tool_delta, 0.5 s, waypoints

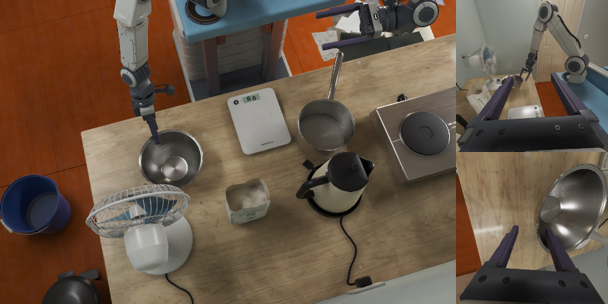R -248 1278 526, 10 92 -39, 24 -40 -88, 57. L 234 938 670, -98 15 -11, -13 -9 99, 80. Camera 1365, -1 94 34, 100 1 0

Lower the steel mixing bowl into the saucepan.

R526509504499500500500 L500500500
